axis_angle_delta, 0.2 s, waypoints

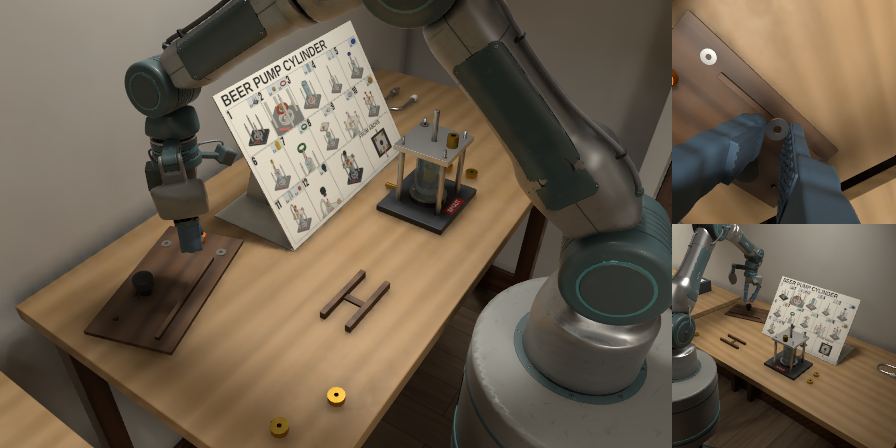R 560 245 111, -12 10 -99, -79 59 15, 16. Base. Camera -65 611 695, 52 -58 -62, -75 -66 0

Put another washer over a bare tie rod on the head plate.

position: -4.2 -13.4 4.1; rotation: -0.03 0.01 -1.00 12.6; gripper: 1.4
base: 0.0 0.0 0.0
